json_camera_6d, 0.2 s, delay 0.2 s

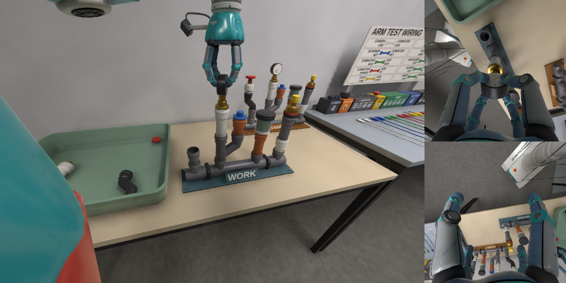R 352 -129 87, 0 84 55, -73 -37 57, 126, tips 0 -73 123, 72 0 123, 0 72 123, -72 0 123. L 27 -152 355, 0 84 55, -53 -46 71, 28, tips 0 21 123, 22 0 123, 0 -20 123, -20 0 122. Base. Head 43 33. Camera 399, 0 -84 -55
{"right": {"position": [0.352, -0.129, 0.087], "rotation": [-0.681, 0.400, -0.614, -0.733, -0.372, 0.570], "gripper": 0.126, "thumb": [0.000, -0.073, 0.123], "index": [0.072, 0.000, 0.123], "middle": [0.000, 0.072, 0.123], "ring": [-0.072, 0.000, 0.123]}, "left": {"position": [0.027, -0.152, 0.355], "rotation": [-0.850, 0.286, -0.443, -0.527, -0.464, 0.712], "gripper": 0.028, "thumb": [0.000, 0.021, 0.123], "index": [0.022, 0.000, 0.123], "middle": [0.000, -0.020, 0.123], "ring": [-0.020, 0.000, 0.122]}, "base": [0.000, 0.000, 0.000], "head": [0.749, 0.579]}

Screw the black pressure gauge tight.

{"right": {"position": [0.352, -0.129, 0.087], "rotation": [-0.681, 0.400, -0.614, -0.733, -0.372, 0.570], "gripper": 0.126, "thumb": [0.000, -0.073, 0.123], "index": [0.072, 0.000, 0.123], "middle": [0.000, 0.072, 0.123], "ring": [-0.072, 0.000, 0.123]}, "left": {"position": [0.027, -0.152, 0.354], "rotation": [-0.960, -0.155, 0.234, 0.281, -0.525, 0.804], "gripper": 0.013, "thumb": [0.000, 0.000, 0.111], "index": [-0.006, 0.001, 0.107], "middle": [0.000, 0.008, 0.105], "ring": [0.006, 0.001, 0.106]}, "base": [0.000, 0.000, 0.000], "head": [0.749, 0.579]}
